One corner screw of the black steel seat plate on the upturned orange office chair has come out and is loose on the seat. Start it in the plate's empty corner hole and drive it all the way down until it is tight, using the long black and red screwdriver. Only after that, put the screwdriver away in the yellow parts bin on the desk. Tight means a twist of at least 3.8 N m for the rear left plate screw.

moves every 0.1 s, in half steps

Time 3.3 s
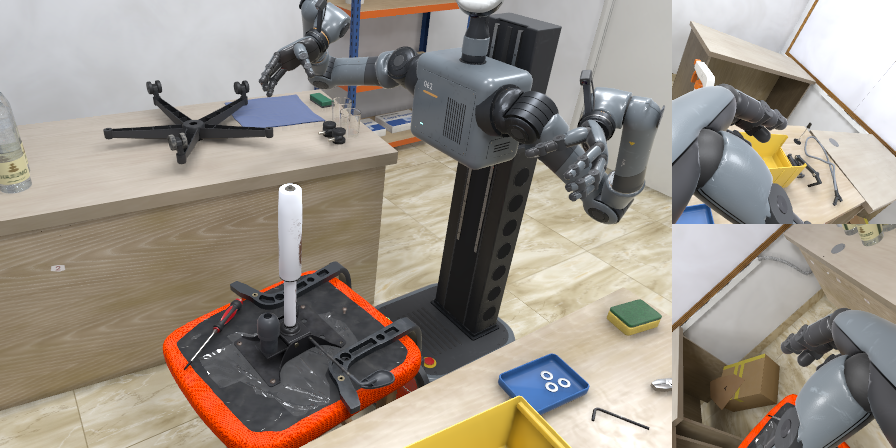C532 R473604572500541409404527512096t517487622i529606624m506607625r482607621e491634682 L599607471412538471470503595095t517513622i529394624m506393625r482393621e670665542

hold
R500506500 L500506500
R500518500e500518500 L500520500e500520502
R500536500e500536500 L500536500e500536498
R500548500e500546500 L500546500e500546500
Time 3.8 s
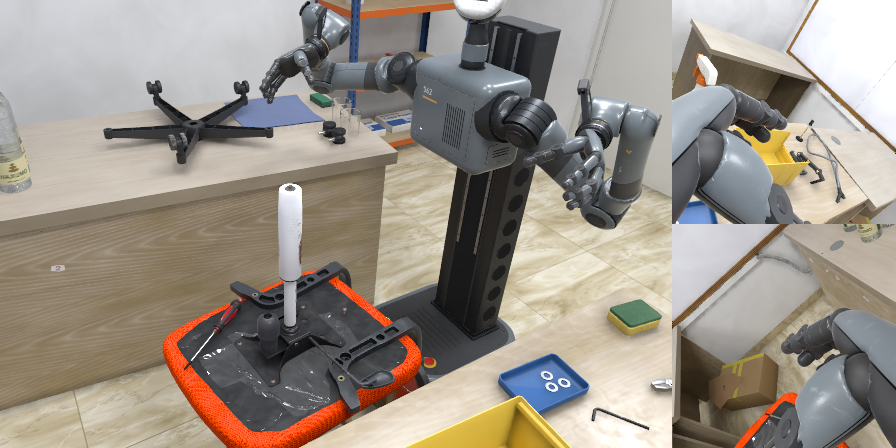C532 R473610572500541409404527512096t517487622i529606624m506607625r482607621e491638682 L599613471412538471470503595095t517513622i529394624m506393625r482393621e670669543

R500550500e504548502 L500548500e497548506
R500546500e502546502 L500548500e497546506
R500536500e498538498 L500536500e502538496
R500522500e495526495 L500522500e505524489
R500506500
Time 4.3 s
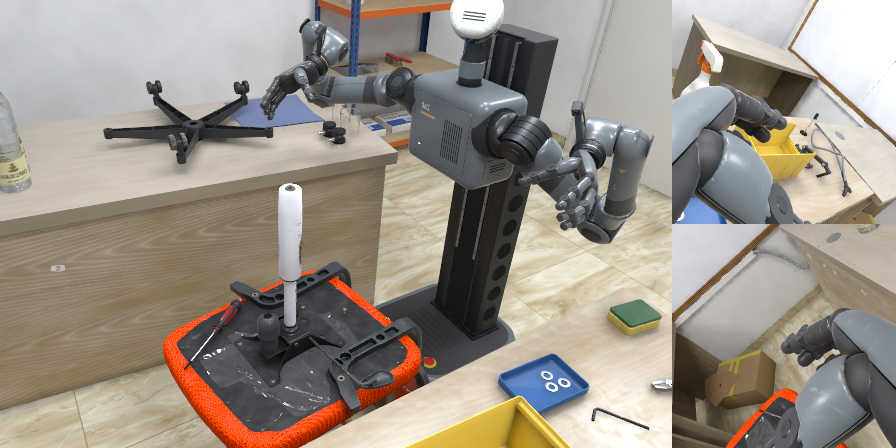C532 R473620572500541409404527512096t517487622i529606624m506607625r482607621e491649682 L599622471412538471470503595095t517513622i529394624m506393625r482393621e670680542

hold
hold
hold
L500500500
L498500500
L494498501500502502500
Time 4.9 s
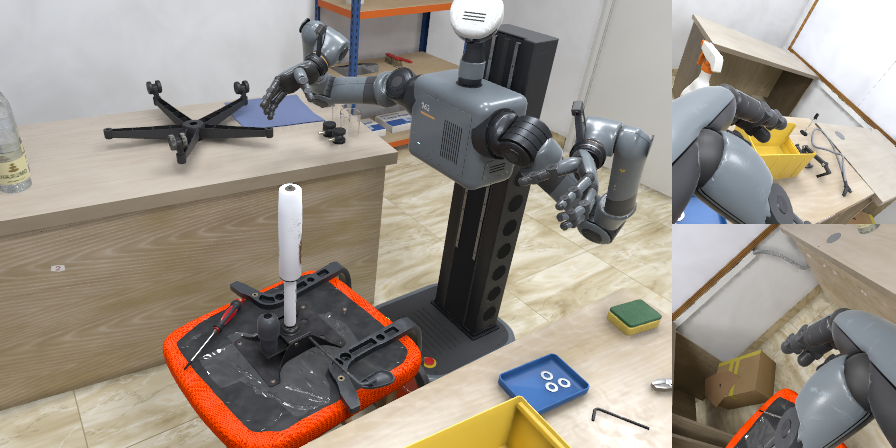C532 R473619572500541409404527512096t517487622i529606624m506607625r482607621e491649682 L599622471412538471470503595095t517513622i529394624m506393625r482393621e670680542

L483496504501506508500
L473494505503510512500e497502494
L463492508504514517500e499500494
L454488511506518521500e495500489
L446486516509522527500e492504485
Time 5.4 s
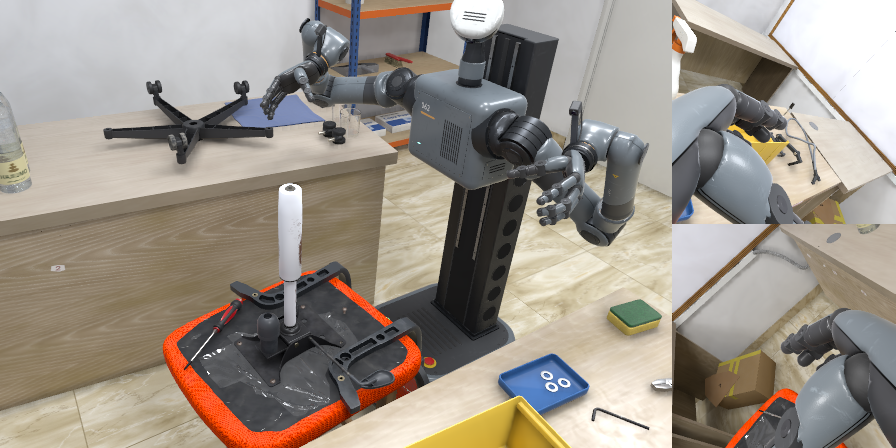C532 R473619572500541409404527512096t517487622i529606624m506607625r482607621e491649682 L590620474405527482481497598095t517513622i529394623m506393625r482393621e669680540

L439482519512526534500e490506483
L435478523516528538500e488506482
L432474526519530541500e488504480
L434472529525532545500e486502480
L436468529533534548500e484506478
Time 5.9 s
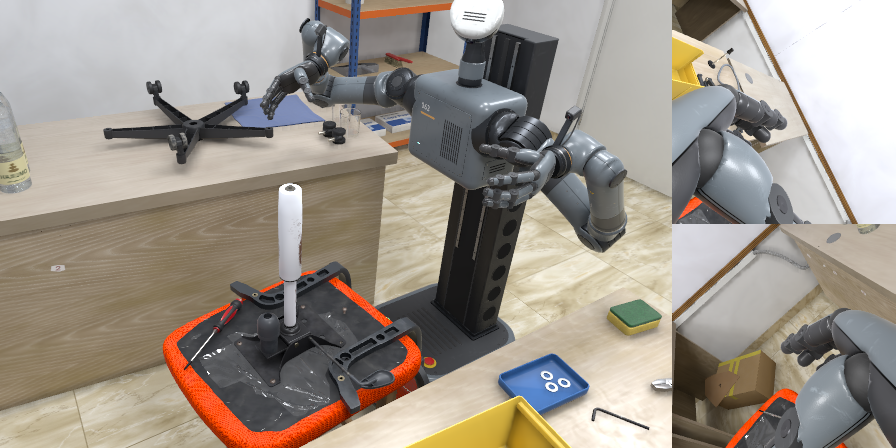C532 R473619572500541409404527512096t517487622i529606624m506607625r482607621e491649682 L572612481401492511512479597095t517513622i529394623m506393625r482393621e667681534

L438468527538536551500e481506476
L441468523544536552500e481506474
L446472516552536552500e481506474
L449478508560536551500e479506475
L450488496569534548500e479506475
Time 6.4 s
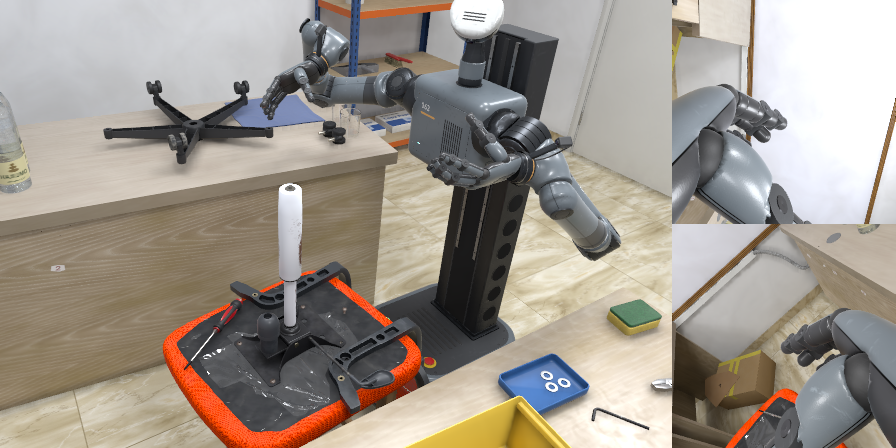C532 R473619572500541409404527512096t517487622i529606624m506607625r482607621e491649682 L558602486425438525558458570095t517513622i529394623m506393625r482393621e661682527

L452502484575530545500e479504475
L449520474582528540500e481504476
L442542465589526535500e479500473
L434566460593522529500
L430590466594516523500
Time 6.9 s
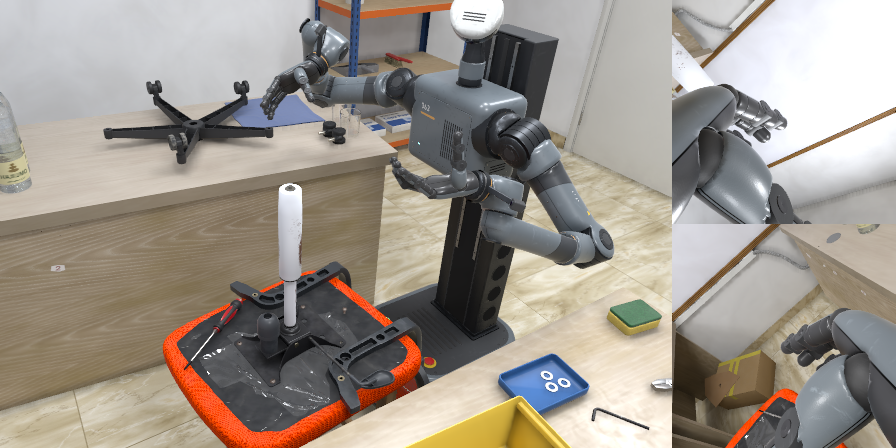C532 R473619572500541409404527512096t517487622i529606624m506607625r482607621e491649682 L544609477456413477587453513095t517513622i529394623m506393625r482393621e655684520

L425598491583512516500
L423592523567510512500e474492467
L428582548557508513500e470488460
L442572562548506516500e468486460
L458568564548504520500e468488462
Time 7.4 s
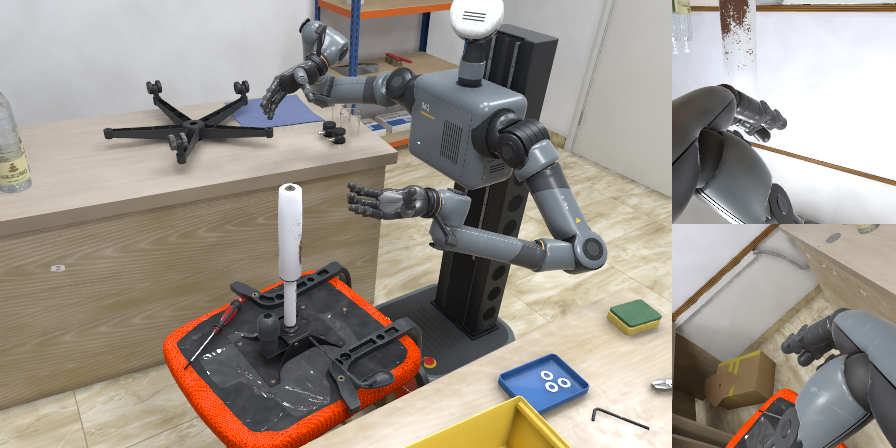C532 R472619572500541409404527513096t517487622i529606624m506607625r482607621e491649682 L525633481465436432593471479095t517513622i529394623m506393625r482393621e646683511

L478572532569500532500e464504480
L494582479597490548500e455528503
L502598452616480556500e447544522
L501610460618474556500e444548532
L496618481615470554500e443546536
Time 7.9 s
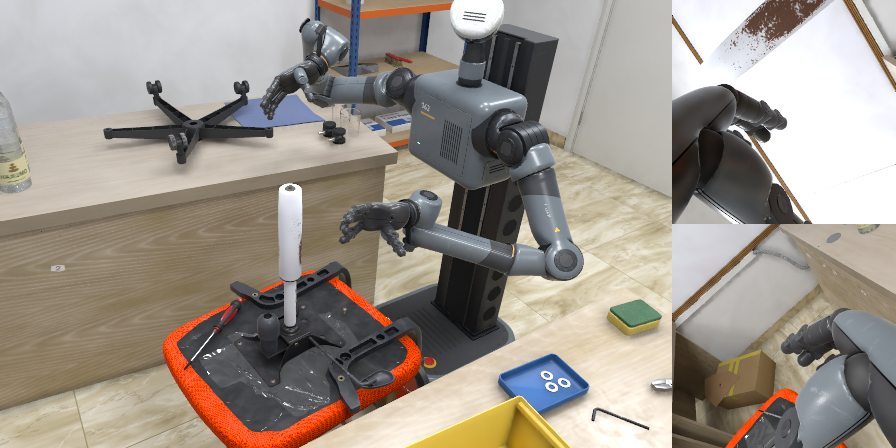C532 R473619572500541409404527512096t517487622i529606624m506607625r482607621e491649682 L523660477491505401595531493095t517513622i529394623m506393625r482393621e634690512

L493616507605468551500e443540536
L489612529597466546500e443536538
L484604547588464541500e443532538
L483592560579462533500e443526536
L486580569571462526500e446520534
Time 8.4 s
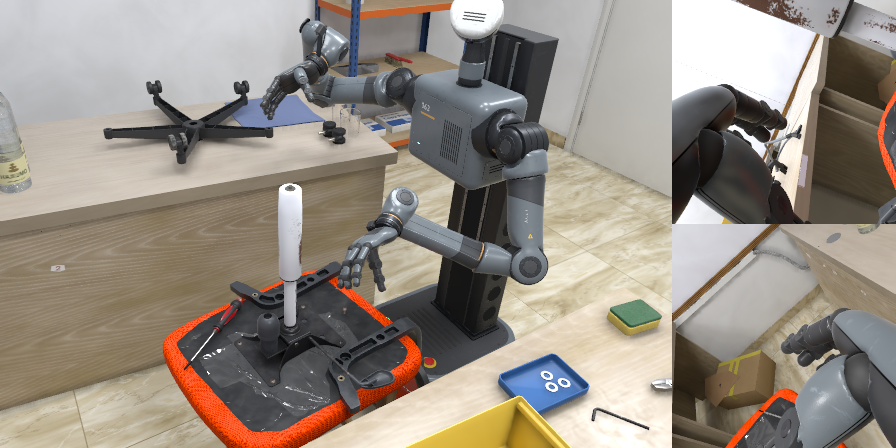C532 R473619572500541409404527512096t517487622i529606624m506607625r482607621e491649682 L520692486500578438568546558095t517513622i529394623m506393625r482393621e619699522

L487566573562462521500e450516532
L487554573552464516500e454512531
L490542571545468511500e459510527
L492534568539472507500e463508524
L495526562534476504500e467506522
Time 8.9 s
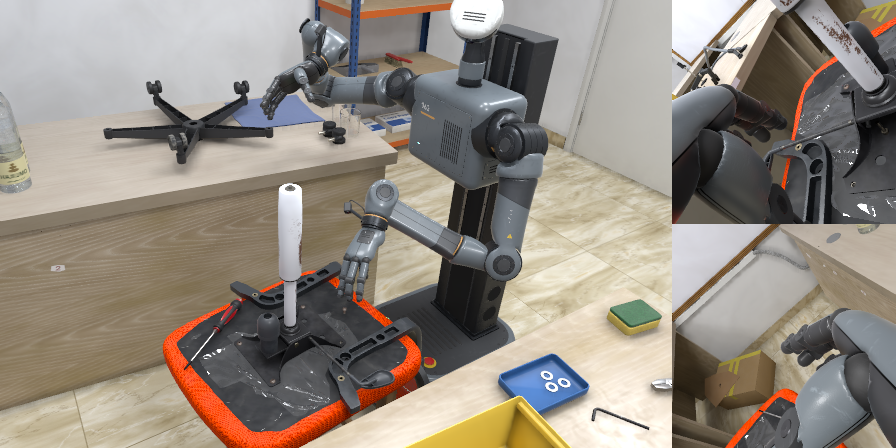C532 R473619572500541409404527512096t517487622i529606624m506607625r482607621e491649682 L517707507499598481538517591095t517513622i529394623m506393625r482393621e607702530

L496520552526478501500e474502519
L497514542520482500500e478502516
L498508532514488500500e482502512
L501506522510492499500e489502509
L501504512506494499500e494500503
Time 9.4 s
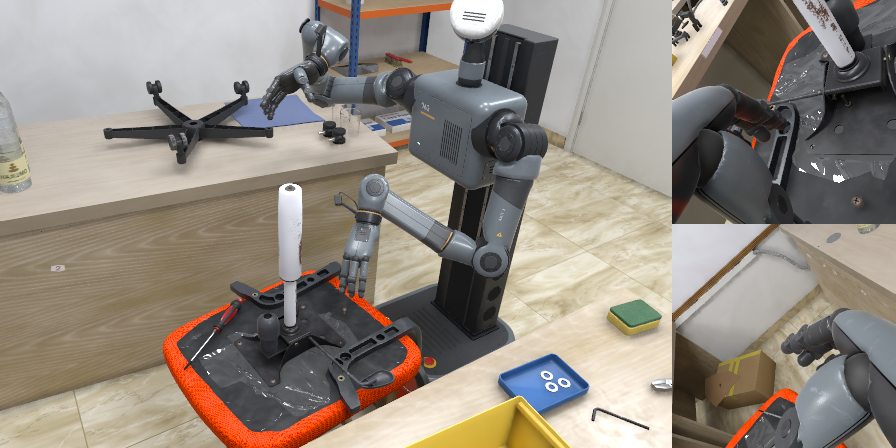C532 R472619572500541409404527512096t517487622i529606624m506607625r482607621e491649682 L516711519500600499524501597095t517513622i529394623m506393625r482393621e602703533

hold
L500500502
hold
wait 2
Lm500505500r500501500
Lm500528496r502518501
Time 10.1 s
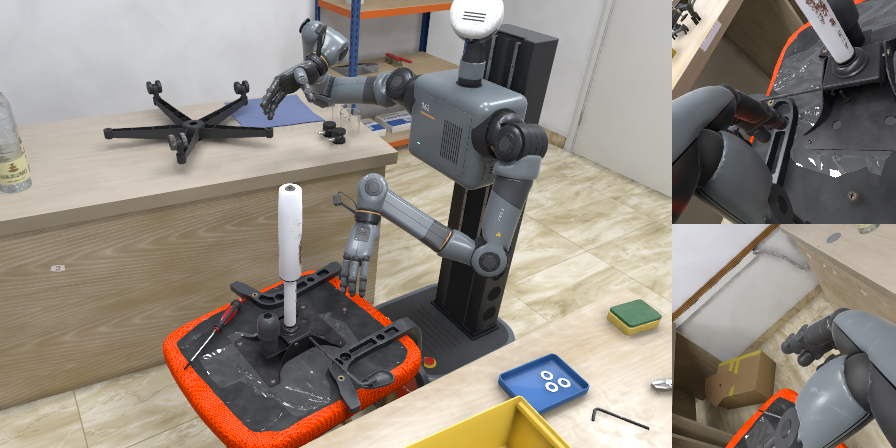C532 R473619572500541409404527512096t517487622i529606624m506607625r482607621e491649682 L516711519500600500523500597095t517513622i529394623m506396625r482394621e601703534

Lm500553478r504548490
Li500501500m500553461r505562462
Lm500533456r503547450
Lm500512471r501519460
hold
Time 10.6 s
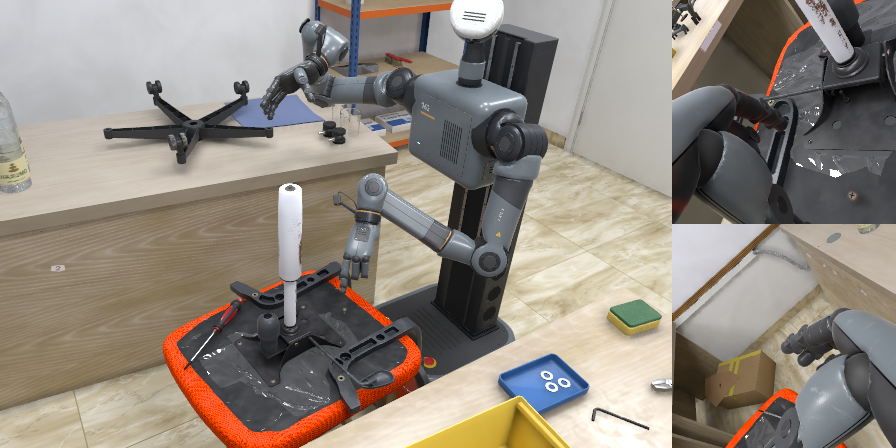C532 R473619572500541409404527512096t517487622i529606624m506607625r482607621e491649682 L516711519500600500523500597070t517513622i529395624m506456577r487460572e601703534

Lr500501494
L500502500t500498501i499506502r500499496
L496520502500494500500t500493502i499513502r500499497
L494542503500488502500t500489502i499516499
L491554505500486502500t500490501i499511497
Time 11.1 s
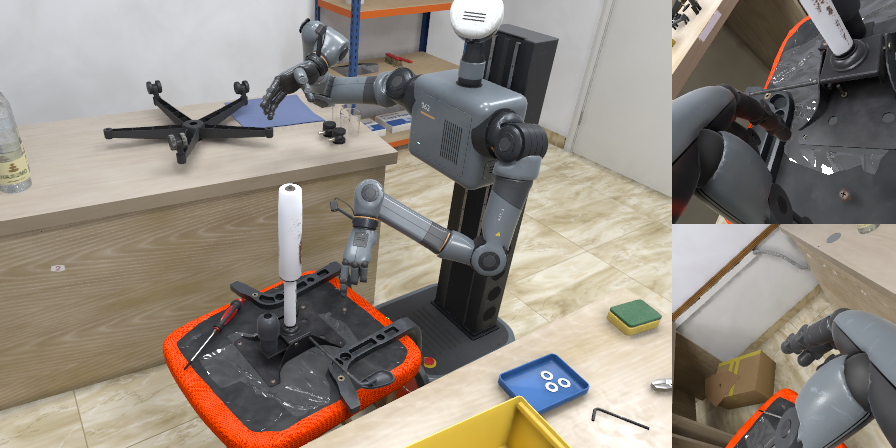C532 R472619572500541409404527512096t517487622i529606624m506607625r482607621e491649682 L515717520500600500517500599054t517505624i527410624m506456575r487460567e602703535

L491556505500486500500t500489498i500509490
L492556503500484500500t500490493i499511485
L492552503500486500500t500489488i499511488
L494534503500492500500t500488486i499510493
Lt500489490i499509499
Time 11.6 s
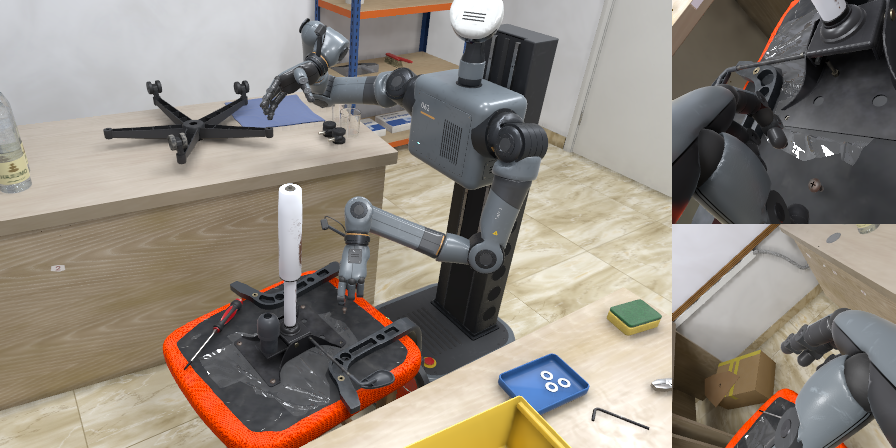C532 R472619572500541409404527512096t517487622i529606624m506607625r482607621e491649682 L513729521500600500506500600028t517486611i526427609m506456575r487460567e601704540

Lt500489495i500505500
Lt500494499i500501500
Lt500495498i499507497m500500498r500500499
Lt500502500i500502500m500500499
Lt500498499
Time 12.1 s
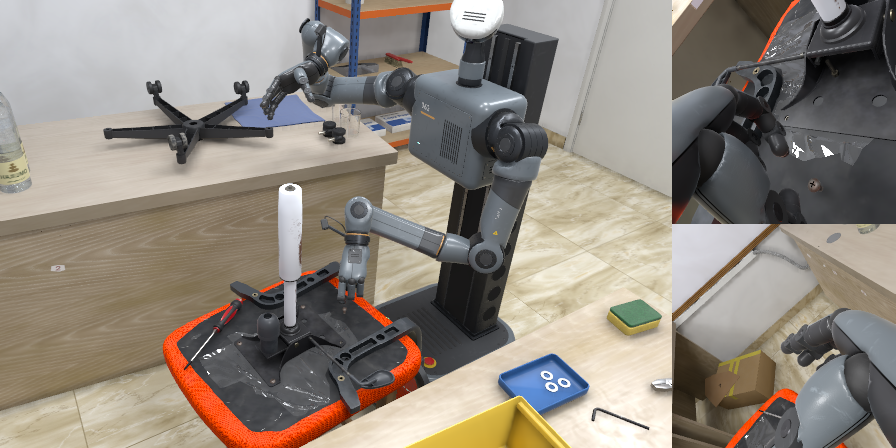C532 R472619572500541409404527512096t517487622i529606624m506607625r482607621e491649682 L513729521500600500506500600017t517479607i526434608m506456574r487460566e601704540

Lt500498500i500502500
Lt500499500i500499500m500500501r500500501
Lt500498500
Lt500499500
hold
L500502500
L498514500
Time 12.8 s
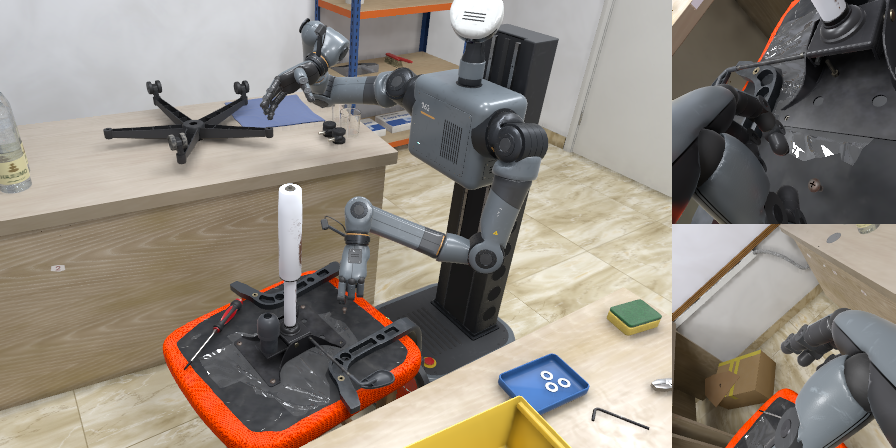C532 R473619572500541409404527512096t517487622i529606624m506607625r482607621e491649682 L513729521500600500506500600014t518476607i526432609m506456575r487460567e601704540

L498530502t500499500i500501500
L498536504t500498500i500502500m500500499r500500499
L498534504t500499500i500501500m500501500e504500498
L498528502t500498500i500502500m500500499e502500496
L498522500t499500500i500500501m500500501e502500498
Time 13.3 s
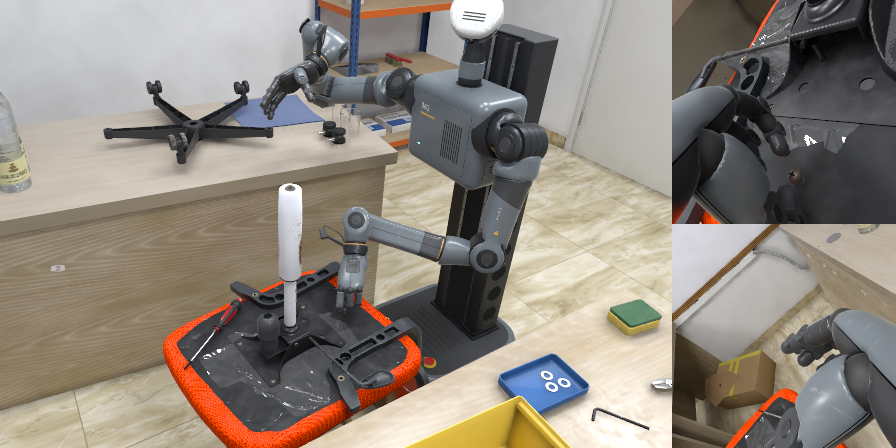C532 R473619572500541409404527512096t517487622i529606624m506607625r482607621e491649682 L512737521500600500506500600012t518474607i526434609m506457575r487460566e602705540

L500514500
L502506500i500499500
Lr500500501
hold
Lt501500500
L498504500
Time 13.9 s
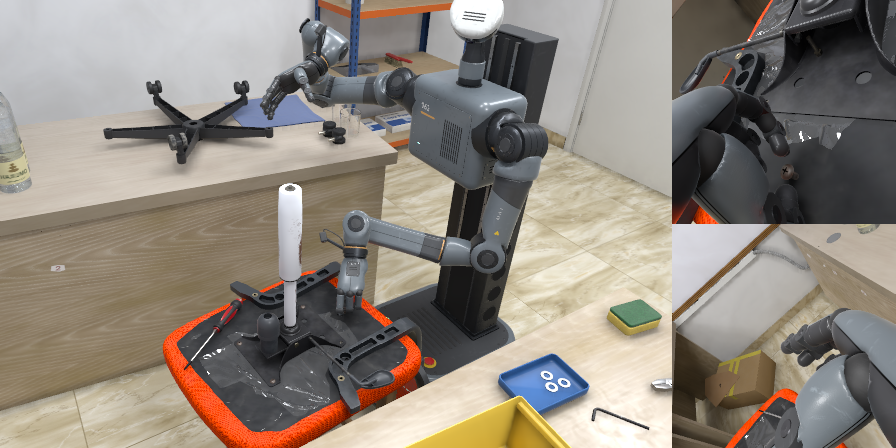C532 R473619572500541409404527512096t517487622i529606624m506607625r482607621e491649682 L512739521500600500506500600012t517474607i526433609m506456575r487460567e603705540

L498512500
L500514502
L502512500
L500510500
L500508500
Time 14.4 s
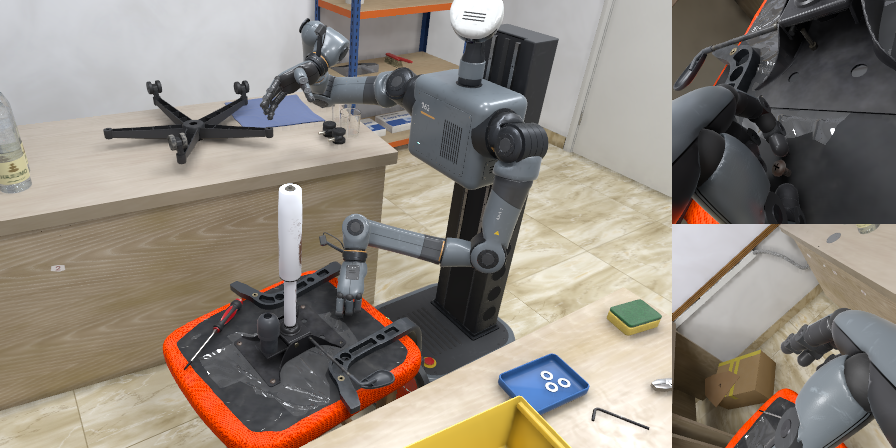C532 R473619572500541409404527512096t517487622i529606624m506607625r482607621e491649682 L512742521500600500506500600012t518474607i526433609m506456575r487460567e603705540

L500504500
hold
hold
L500502500
hold
L500502500
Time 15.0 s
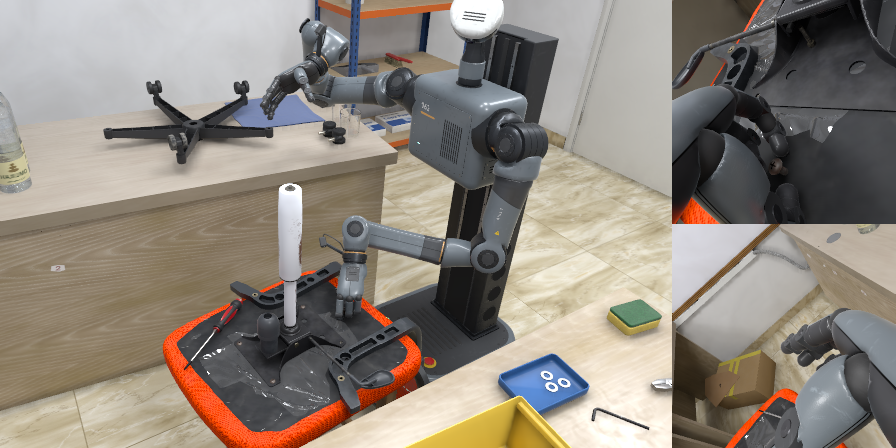C532 R473619572500541409404527512096t517487622i529606624m506607625r482607621e491649682 L512743521500600500506500600012t518474607i526433609m506456575r487460567e603705540

L500502500
hold
hold
L500502500
hold
L500504500
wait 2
L502496500t499500501
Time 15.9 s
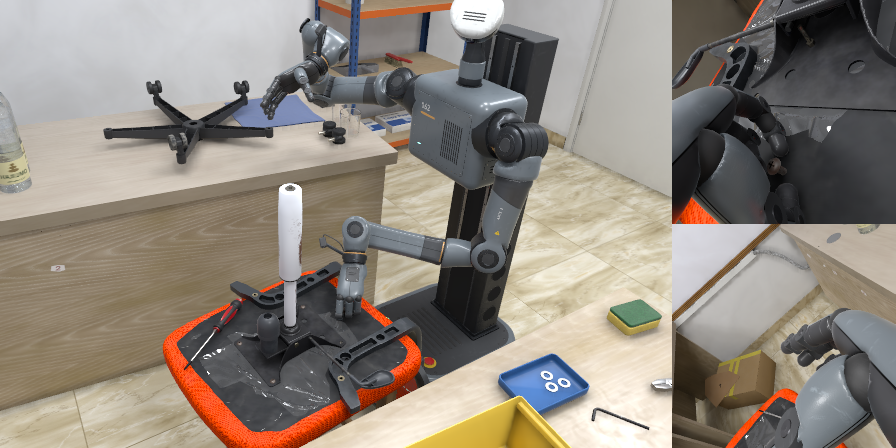C532 R473619572500541409404527512096t517487622i529606624m506607625r482607621e491649682 L512744521500600500506500600012t518474607i526433609m506456575r487460567e603705540

L502490500t500498501i500502501
L502488496t500495499i500504499m500500498r500500499
L505492495t501490496i499509496m500500497r500500497
Lt500500499i500500499m500500499r500500499
Lt499503501i500497501m500500501r500500501
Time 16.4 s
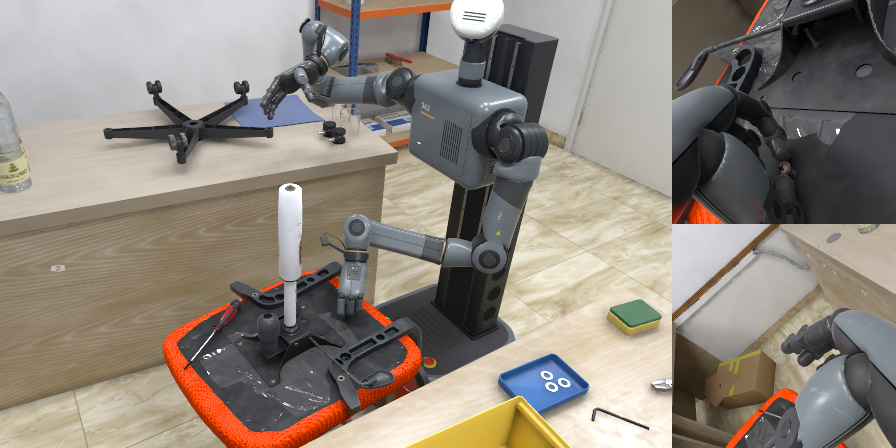C532 R473619572500541409404527512096t517487622i529606624m506607625r482607621e491649682 L513742521500600500506500600004t518469606i525438607m506456573r487460565e604705540

Lt499503502i500498502
Lt500501500i500502500r500500501
Lt501494498i499508497m500500498r500500498
Lt500499500i500500501m500500501r500501500
Lt500500501m500500501r500500501
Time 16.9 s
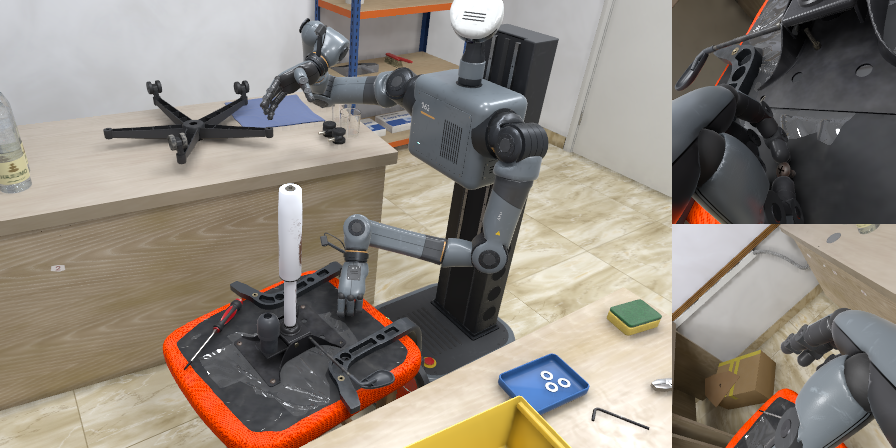C532 R473619572500541409404527512096t517487622i529606624m506607625r482607621e491649682 L513742521500600500506500600003t517468606i525440608m506456574r487460566e604705540

Lr500500501
hold
Lt500501500
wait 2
Lt500495500i499505499
hold
Li499505500
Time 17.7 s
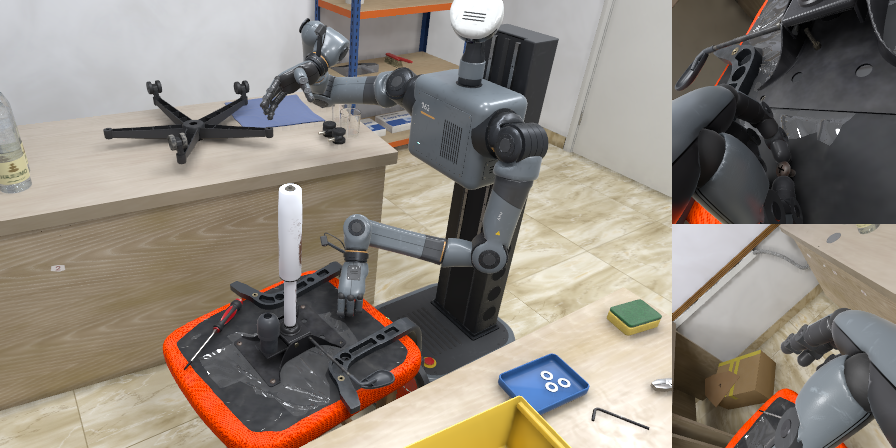C532 R473619572500541409404527512096t517487622i529606624m506607625r482607621e491649682 L513742521500600500506500600001t517467608i525441609m506456575r487460567e604705540

Lt500502500i500501500
Lt501501499m500500498r500500499
Lm500500497r500500498
Lt500498499i500501499r500500497
Lt500498500m500500498
